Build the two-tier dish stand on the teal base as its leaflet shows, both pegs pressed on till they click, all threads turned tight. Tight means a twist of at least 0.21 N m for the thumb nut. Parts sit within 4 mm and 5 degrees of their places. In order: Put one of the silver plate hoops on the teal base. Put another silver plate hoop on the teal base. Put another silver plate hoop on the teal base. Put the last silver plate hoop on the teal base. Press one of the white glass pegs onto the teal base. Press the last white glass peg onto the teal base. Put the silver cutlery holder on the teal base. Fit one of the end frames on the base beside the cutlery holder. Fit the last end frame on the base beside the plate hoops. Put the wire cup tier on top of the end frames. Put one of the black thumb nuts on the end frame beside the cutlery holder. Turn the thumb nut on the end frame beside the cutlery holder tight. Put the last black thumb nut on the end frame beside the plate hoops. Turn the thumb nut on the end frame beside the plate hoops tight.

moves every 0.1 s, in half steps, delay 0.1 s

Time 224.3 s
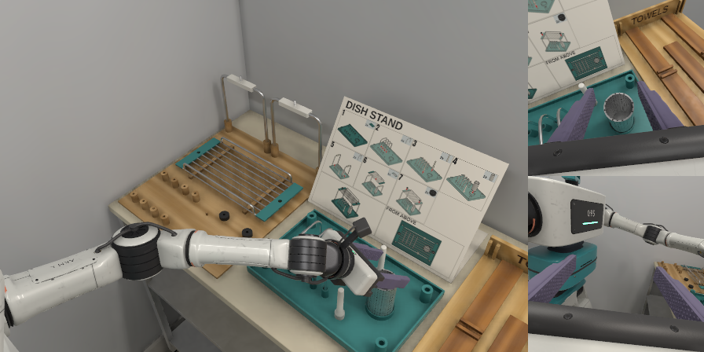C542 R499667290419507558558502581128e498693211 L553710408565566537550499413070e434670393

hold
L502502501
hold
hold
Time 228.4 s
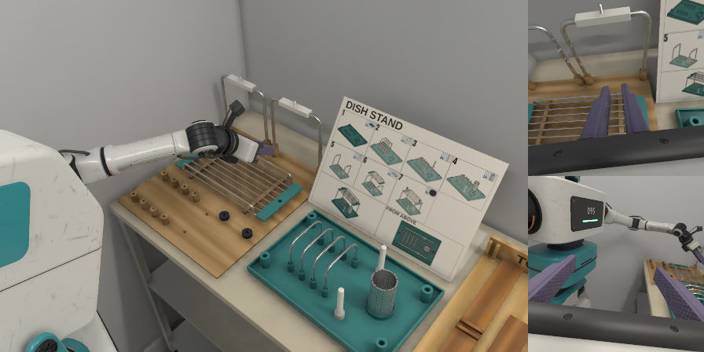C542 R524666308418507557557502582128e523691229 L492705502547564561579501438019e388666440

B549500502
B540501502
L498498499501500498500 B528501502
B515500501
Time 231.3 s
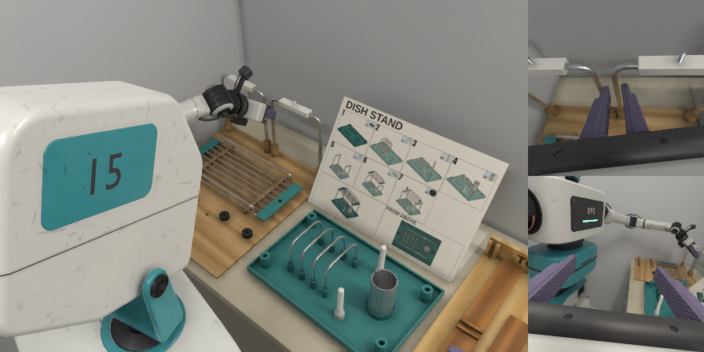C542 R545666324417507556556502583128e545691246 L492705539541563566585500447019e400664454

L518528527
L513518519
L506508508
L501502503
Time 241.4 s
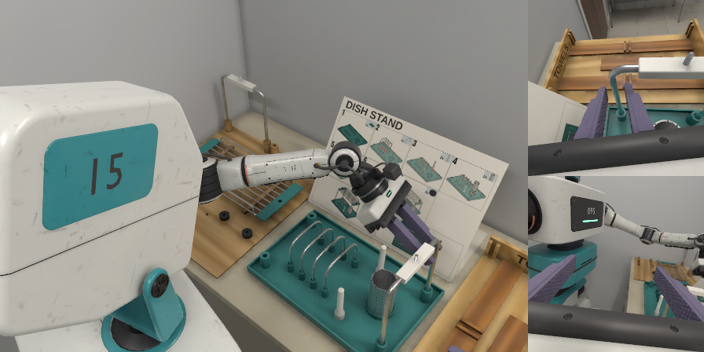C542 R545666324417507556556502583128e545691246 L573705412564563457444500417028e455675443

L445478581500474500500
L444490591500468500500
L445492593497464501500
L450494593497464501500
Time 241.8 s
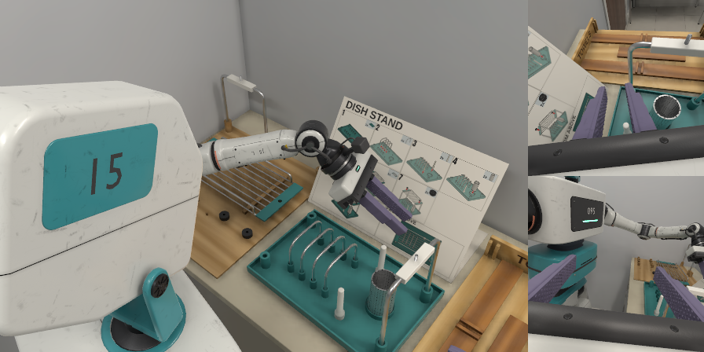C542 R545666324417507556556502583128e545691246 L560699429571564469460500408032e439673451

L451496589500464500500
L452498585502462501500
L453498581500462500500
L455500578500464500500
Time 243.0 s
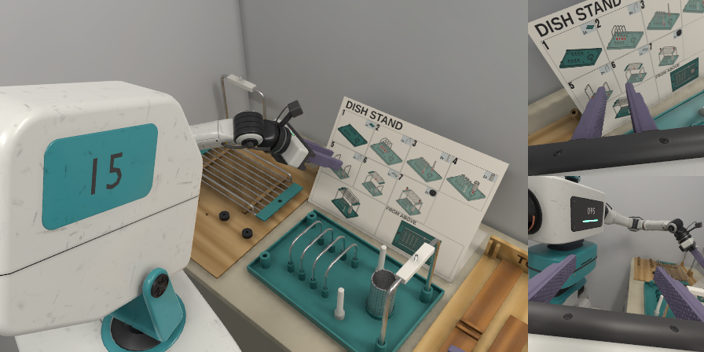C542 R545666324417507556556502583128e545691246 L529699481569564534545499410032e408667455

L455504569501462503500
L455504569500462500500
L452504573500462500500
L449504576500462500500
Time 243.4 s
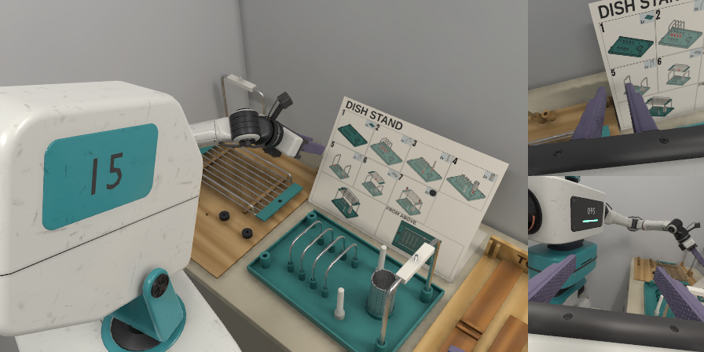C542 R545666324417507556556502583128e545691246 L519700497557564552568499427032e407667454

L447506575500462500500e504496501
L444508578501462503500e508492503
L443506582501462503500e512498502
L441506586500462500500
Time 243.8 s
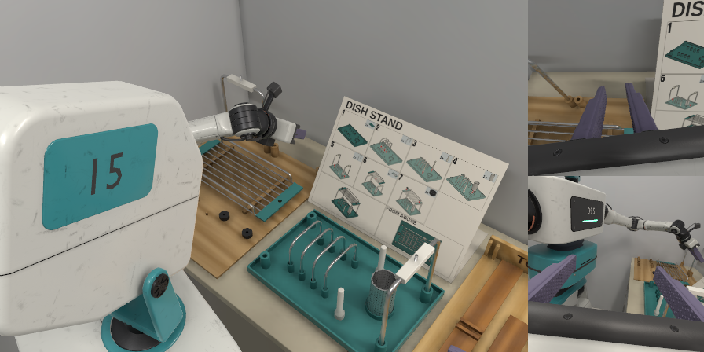C542 R545666324417507556556502583128e545691246 L507701514539564566586499449032e407667455

L439508587500462500500
L440506583502466501500
L445506574502470501500
L458504555500476500500
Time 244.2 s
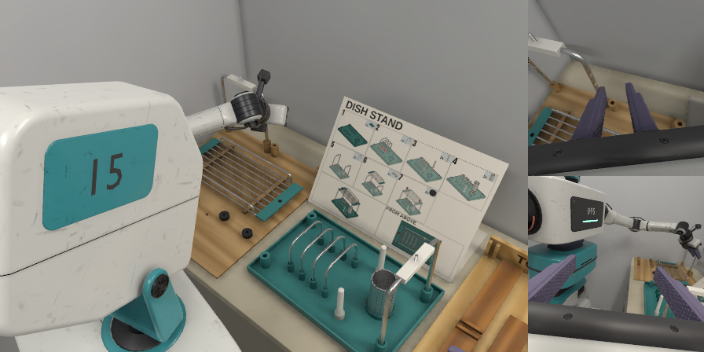C542 R545666324417507556556502583128e545691246 L494703533519564574597500475032e411667455

L473502535500486500500
L488502517502494501500
hold
hold
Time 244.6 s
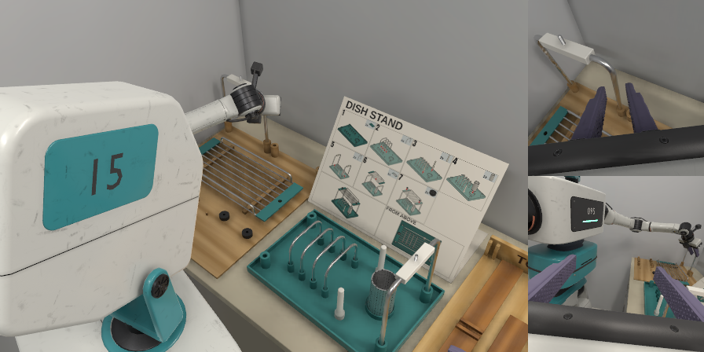C542 R545666324417507556556502583128e545691246 L487704541510564576599500487032e414668455

hold
L500500500
L499500502
L501506509
L503514516
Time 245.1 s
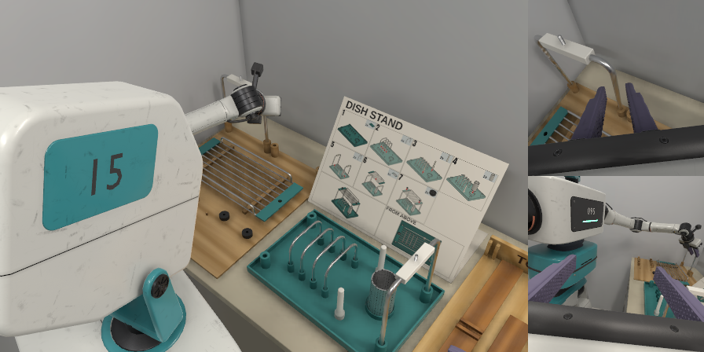C542 R545666324417507556556502583128e545691246 L487704542510564576599500487032e414668455

L504522525
L504526531
L504522527
L502514518500500500500
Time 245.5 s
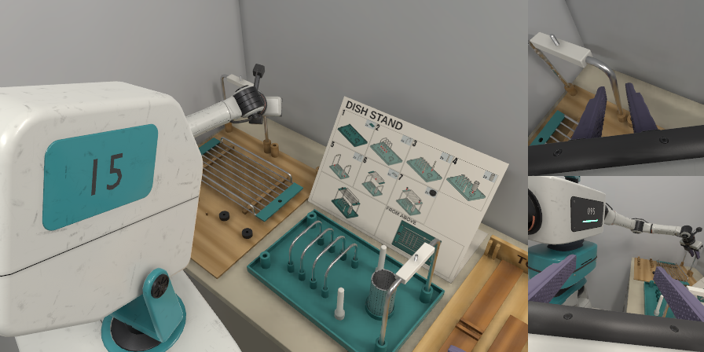C542 R545666324417507556556502583128e545691246 L487708547510564576599500488032e418669455

L501506511
L501504504
hold
L500500500
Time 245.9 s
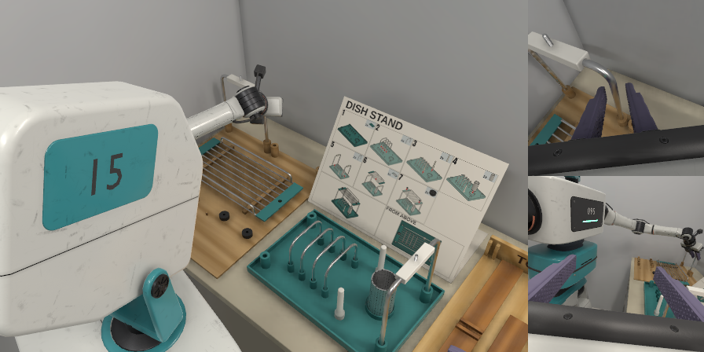C542 R545666324417507556556502583128e545691246 L488710550510564576599500488032e420670455

L500500500500500500468
hold
hold
hold
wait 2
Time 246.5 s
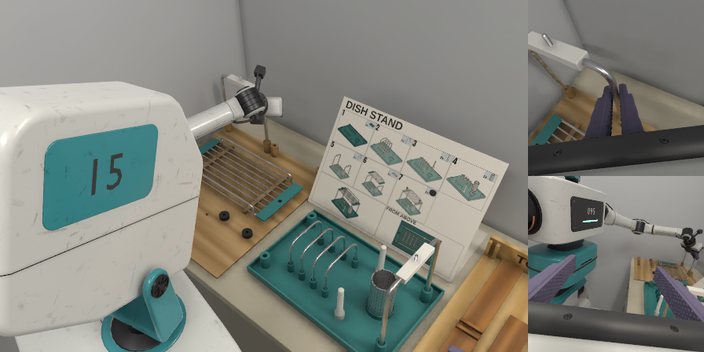C542 R545666324417507556556502583128e545691246 L488711550510564576599500488010e420670455

L500498500
L500486500
L500474500
L500462500
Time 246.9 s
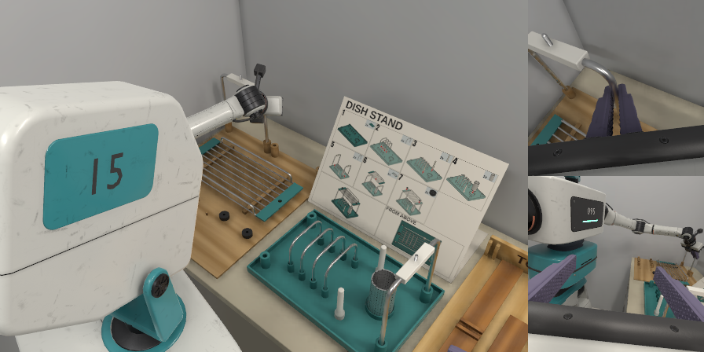C542 R545666324417507556556502583128e545691246 L488709550510565576599500488009e420669455

L501456498
L501456498
L500460494500502500500
L501468477500508500500
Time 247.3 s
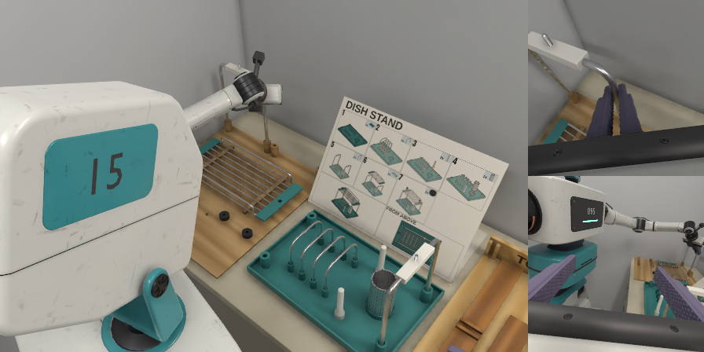C542 R545666324417507556556502583128e545691246 L488700549510565576599500487009e420666455

L500478462502514501500
L500488462502512501500
L501494473499510502500
L501498485
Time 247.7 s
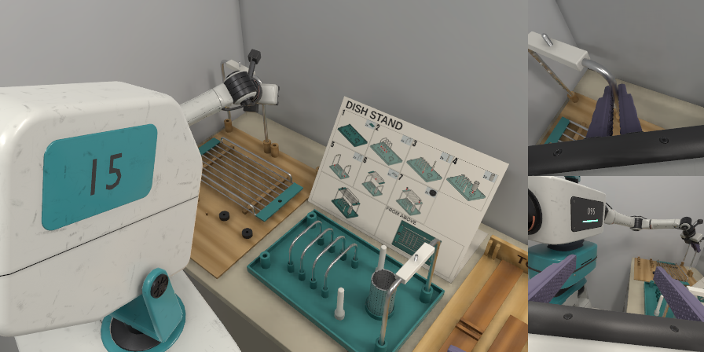C542 R545666324417507556556502583128e545691246 L488696542516564575598500479009e413665455

hold
hold
hold
L501496484502506501500
L501494466502512501500
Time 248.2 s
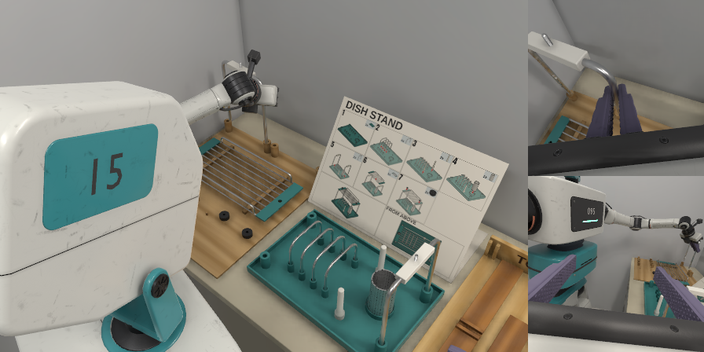C542 R545666324417507556556502583128e545691246 L488696541517565574597500477009e412665455

L502492446500520500500
L504492427500526500500
L503490417500532500500
L502490412500536500500
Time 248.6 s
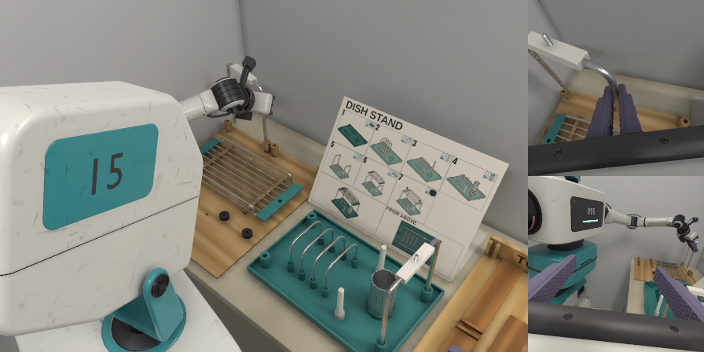C542 R545666324417507556556502583128e545691246 L489694530528564572593500464009e401664454

L502492412499536502500
L504494415499536502500
L504494419500536500500
L503496423500536500500
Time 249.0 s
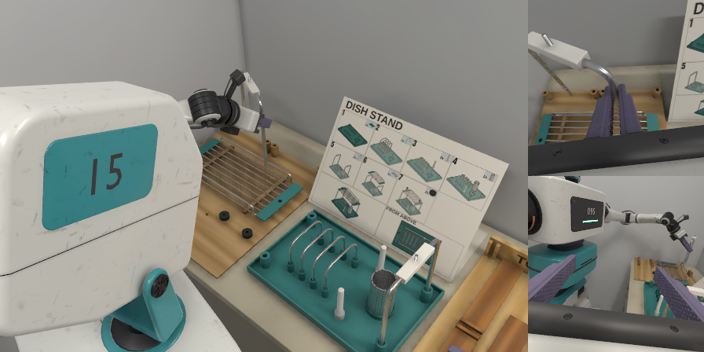C542 R545666324417507556556502583128e545691246 L490693510546564561580501440009e386659450

L504496425500536500500
L504498427500536500500
L502498427500536500500
L502498427500536500500
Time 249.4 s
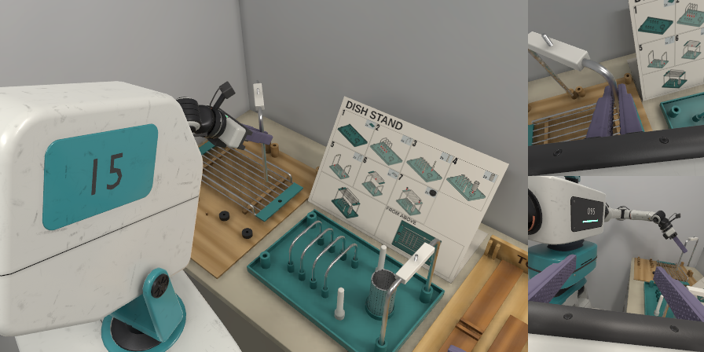C542 R545666324417507556556502583128e545691246 L490692493561564547561500420009e376653445

L501500429500536500500
L501500429500536500500
L500500426500534500500
L499500422500534500500
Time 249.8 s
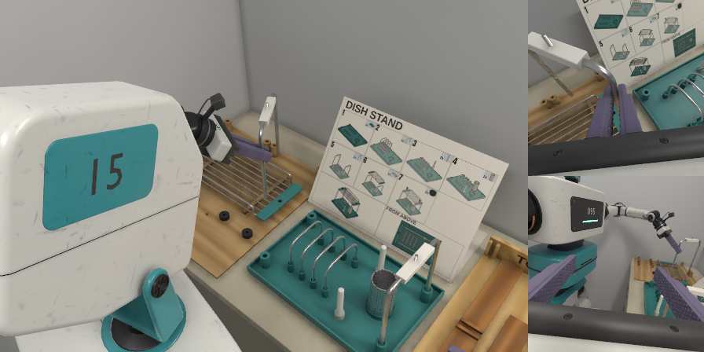C542 R545666324417507556556502583128e545691246 L491692477571564528536500407009e370648440

L497502416500536500500e482496485
L499504411500536500500e487496487
L498506406500536500500e489494490
L497510404500534500500e488500492
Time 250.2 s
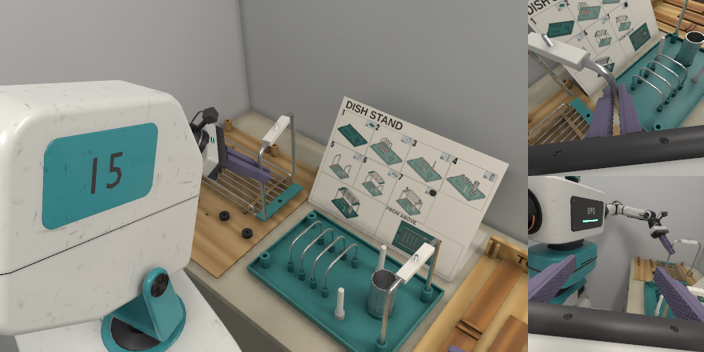C542 R545666324417507556556502583128e545691246 L491693458576564508510500401009e366646437

L497508416501530498500e496496494
L496514431500524500500e499496497
L498520457500514500500e498504499
L499520478500506500500e504500501
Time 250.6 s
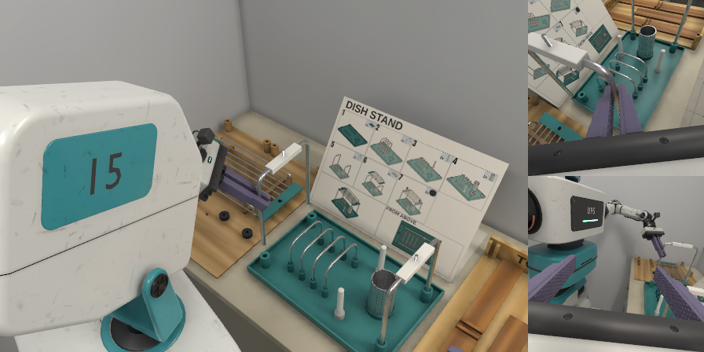C542 R545666324417507556556502583128e545691246 L490696440576565490487500401009e365645435

L500512494500504500500e501500503
L501504498
hold
hold
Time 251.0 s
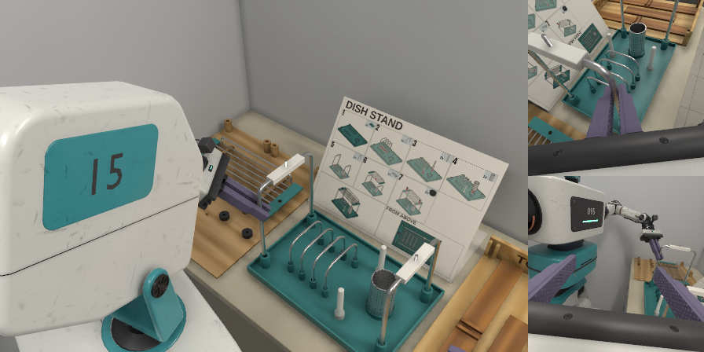C542 R545666324417507556556502583128e545691246 L490698437575565487483499401009e365646436

L499502502
L499506502501500498500
L499510502501500496500
L499510502
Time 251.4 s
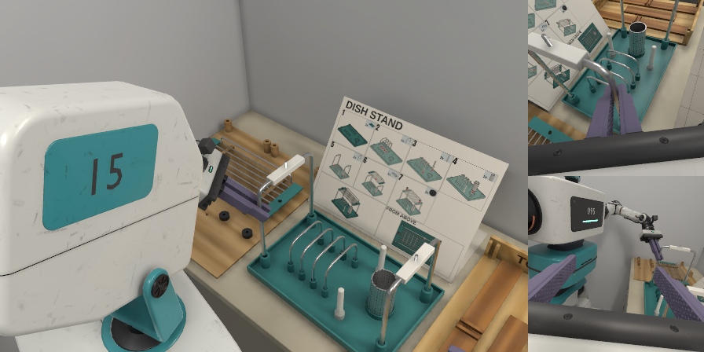C542 R545666324417507556556502583128e545691246 L490699437575564487483500401009e365645436

L500510500
L500510500502500501500
L500510500
L500510500
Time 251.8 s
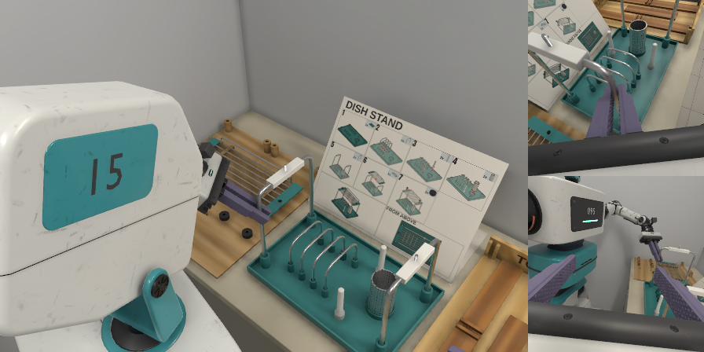C542 R545666324417507556556502583128e545691246 L490702437576564487483500401009e365645436

L500510500
L500510500
L500510500
L500510500
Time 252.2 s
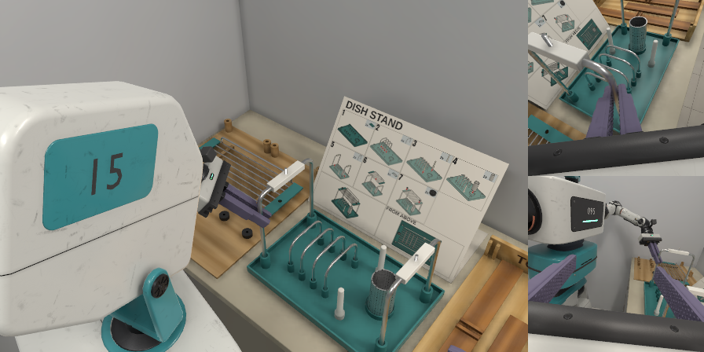C542 R545666324417507556556502583128e545691246 L490704437576564488483500401009e366646436

L500510500
L500510500
L500510500
L500510500
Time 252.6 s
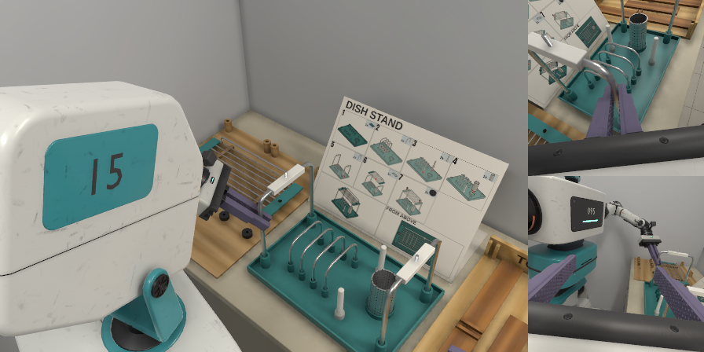C542 R545666324417507556556502583128e545691246 L490707437576564488483500401009e366646437

L500510500
L500510500
L500510500500500500519
hold
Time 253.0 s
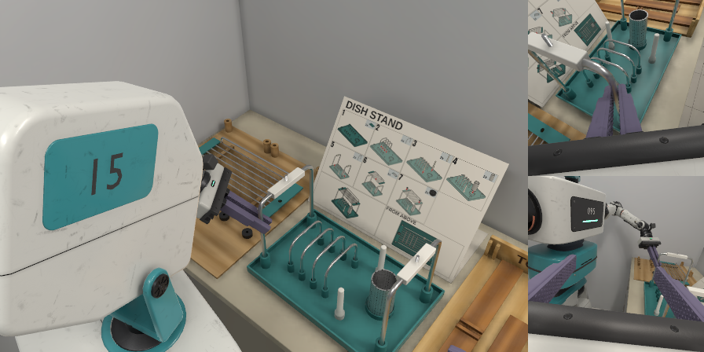C542 R545666324417507556556502583128e545691246 L490709437576564488483500401009e367646437

hold
hold
hold
hold
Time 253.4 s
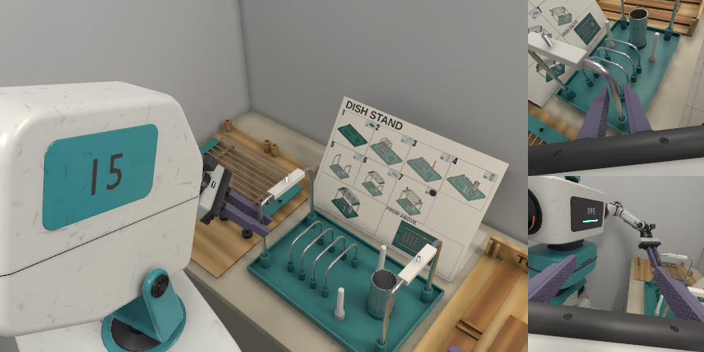C542 R545666324417507556556502583128e545691246 L490710437576564487483500401029e367646437

hold
hold
hold
hold
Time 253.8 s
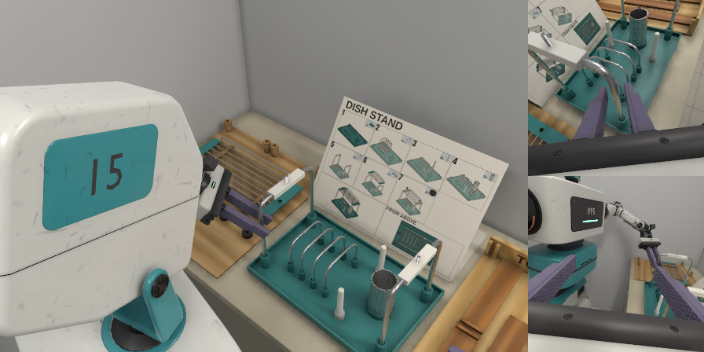C542 R545666324417507556556502583128e545691246 L490710437576564488483500401028e367646437

hold
hold
hold
L489490502
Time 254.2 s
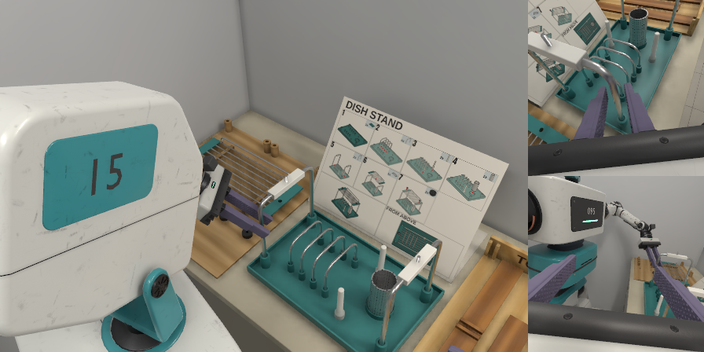C542 R545666324417507556556502583128e545691246 L490710437576564488483500401028e367646437

L473478506
L456464512
L445458524503502503497
L445474549511506510500
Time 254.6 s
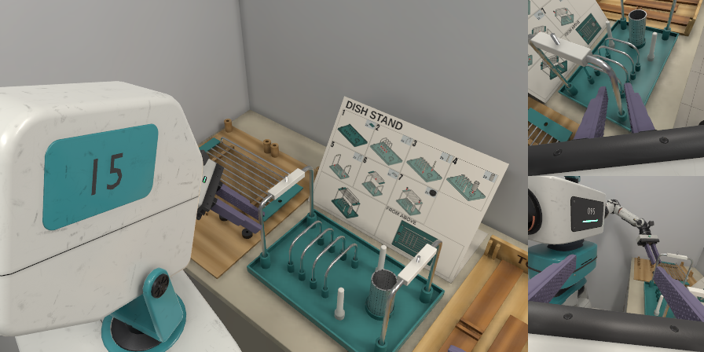C542 R545666324417507556556502583128e545691246 L484705439576564488484501401028e362643432

L451496576520510515500
L458512592525512519500
L461518597528512522500
L461522597528512522500e518514523
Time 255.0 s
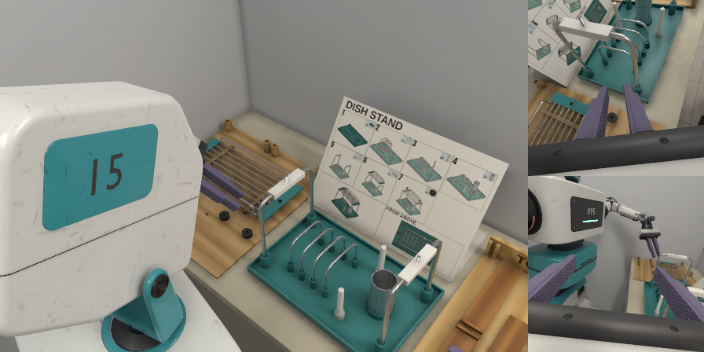C542 R545666324417507556556502583128e545691246 L473703453568573492476512404025e359641429

L458526598528510522500e514516520
L458528600529510520500
L460528598529510520500
L462528595528510522500
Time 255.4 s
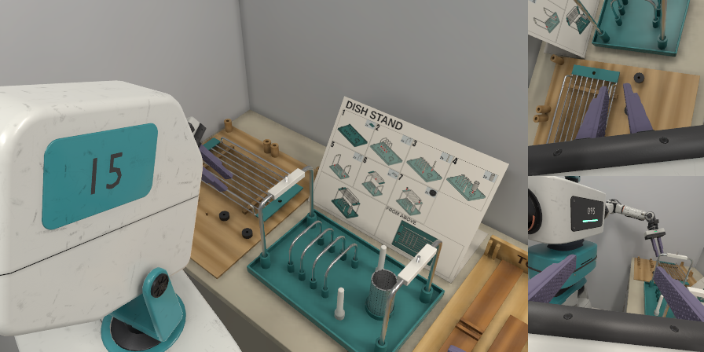C542 R545666324417507556556502583128e545691246 L464708475555584503465527410025e363644433

L464532589528510522500
L470542576528512522500
L473552562528512522500
L480558546527510520500
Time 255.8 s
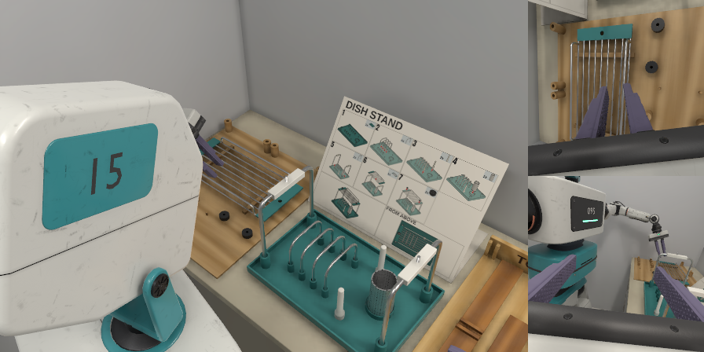C542 R545666324417507556556502583128e545691246 L455716494541590517451537421025e368647438

L488560530526508517500
L495548515519506513500
L496534505512504508500
L497518501
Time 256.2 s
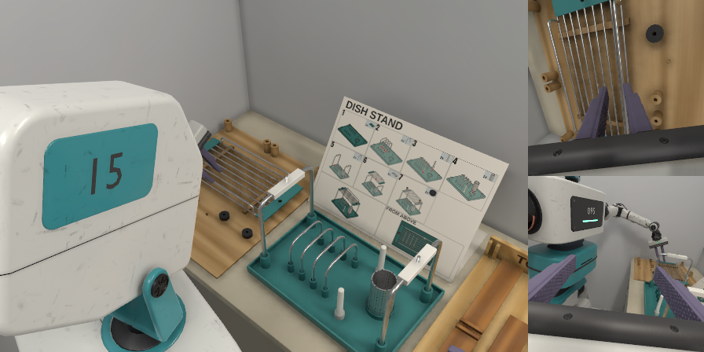C542 R545666324417507556556502583128e545691246 L452728502531590530441543432025e371649441

hold
hold
hold
L502512501
L504526501
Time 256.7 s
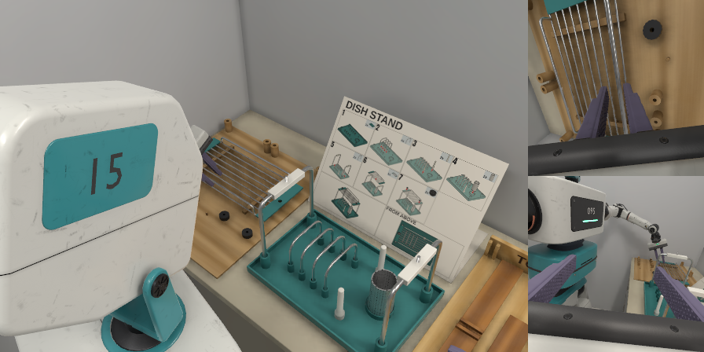C542 R545666324417507556556502583128e545691246 L452730502530590532440544433025e371649441

L505538504
L506544506
L506538506
L503530503
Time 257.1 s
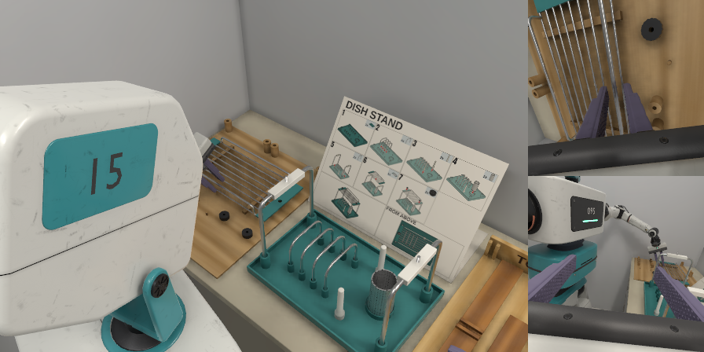C542 R545666324417507556556502583128e545691246 L453738503530590532440544433025e373652443

L501516503
L501508503
hold
hold
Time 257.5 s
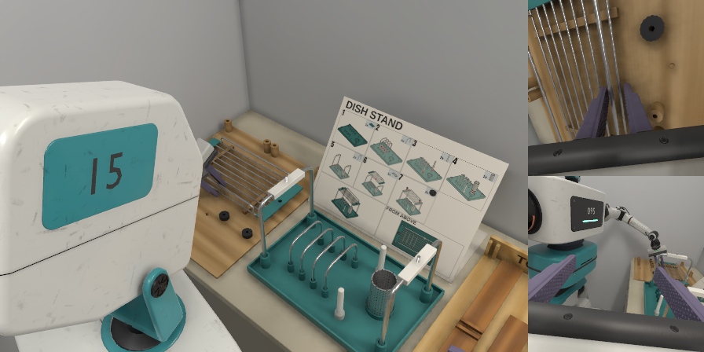C542 R545666324417507556556502583128e545691246 L454742504530590532440544433025e375654444

L500500500502500501475
hold
hold
hold
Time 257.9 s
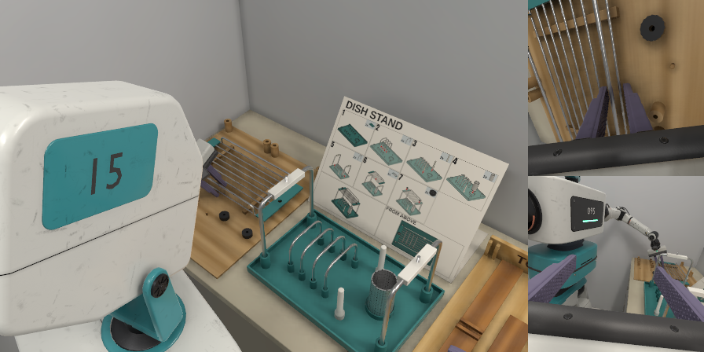C542 R545666324417507556556502583128e545691246 L454742504529590533440544434025e375654444

hold
hold
L500498500
L500484500
L501464498
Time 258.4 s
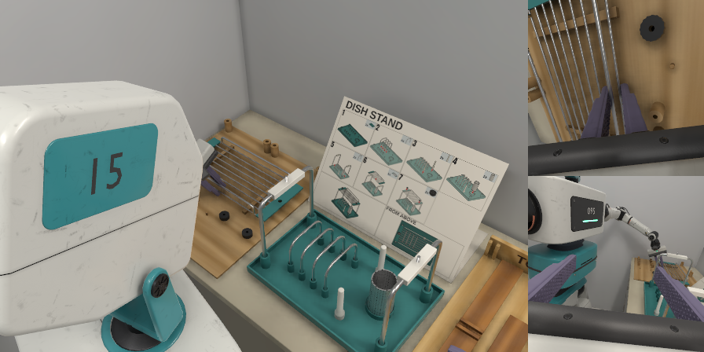C542 R545666324417507556556502583128e545691246 L454742503529590533439544434018e375654444

L504434499501500498500
L503410497
L504398495
L506394494
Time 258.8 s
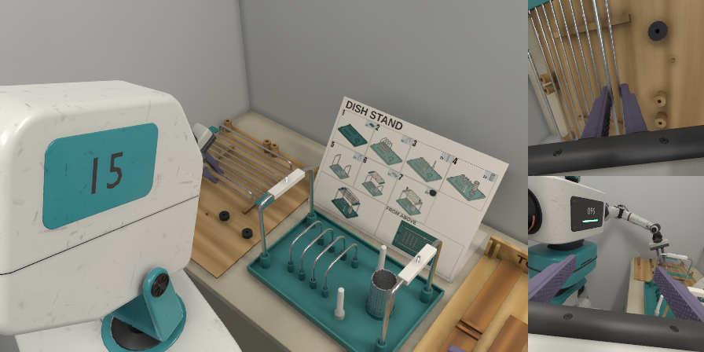C542 R545666324417507556556502583128e545691246 L454727503529590532439543433018e373651442

L506392494
L506392496
L506400496
L506412496
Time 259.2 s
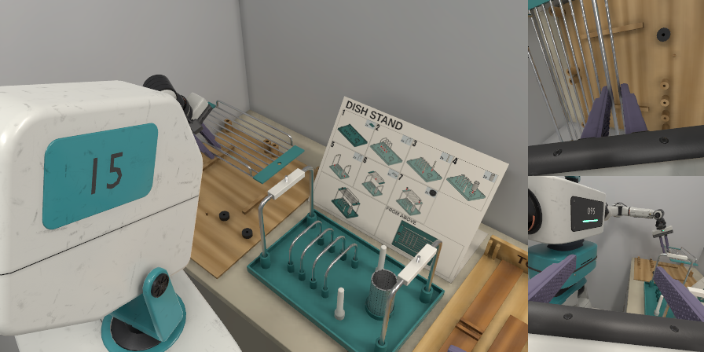C542 R545666324417507556556502583128e545691246 L455703501529590532439543433018e371649441

L506434496
L503456499
L502480501
L502492501
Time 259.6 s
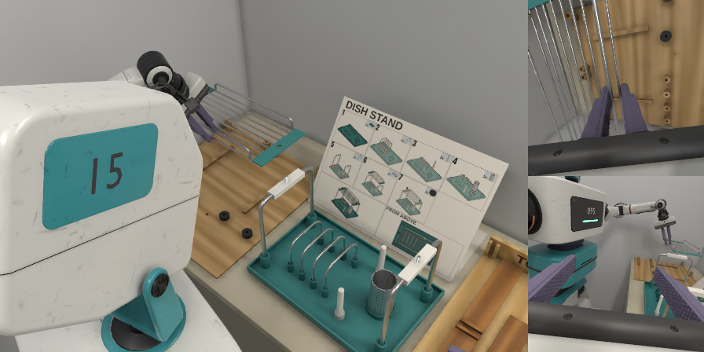C542 R545666324417507556556502583128e545691246 L455691501529590532439543433018e373650442

hold
hold
L501482498
L504464495503502499500
L516448478503502497500
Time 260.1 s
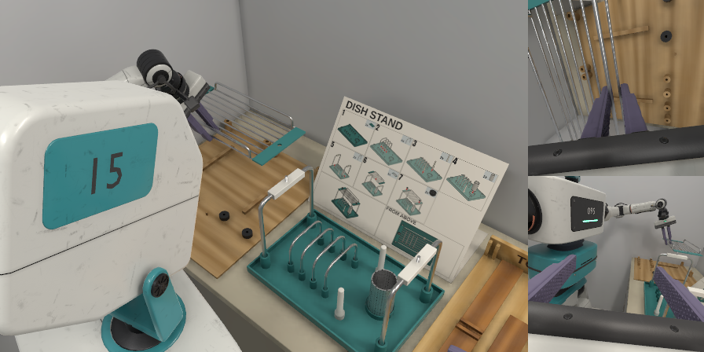C542 R545666324417507556556502583128e545691246 L456690500529590532439543433018e373650443

L531444458
L545460435
L557480420501502498500
L560492415e541510522
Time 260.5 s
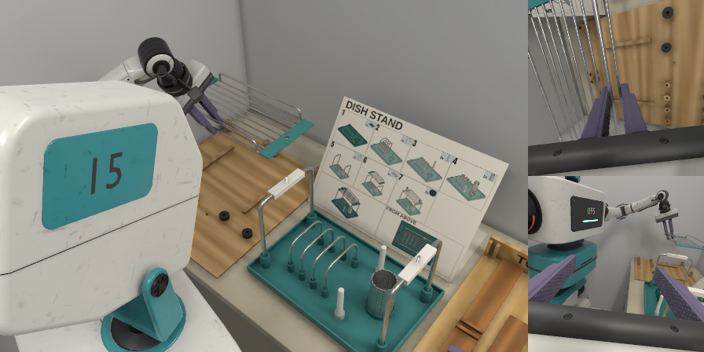C542 R545666324417507556556502583128e545691246 L462680491530590533439544434018e378652446

L561494413e549508525
L561494413501504498500e555506525
L561494413e564508524
L560494415e579508523
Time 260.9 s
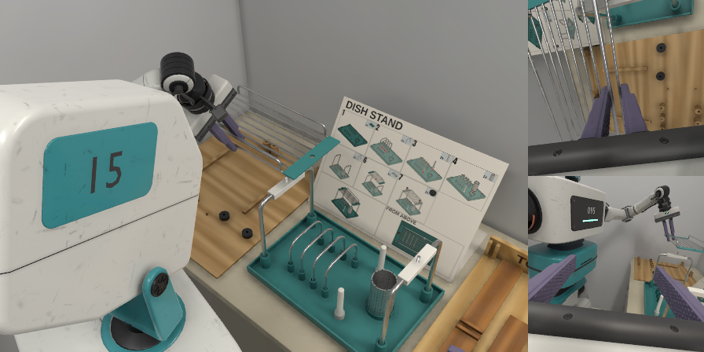C542 R545666324417507556556502583128e545691246 L475679472530590533439544434018e389654451

L560494415e584504520
L561494413e583486516
Re500502500 L561496413e577468509
L559496412501504498500e571454503
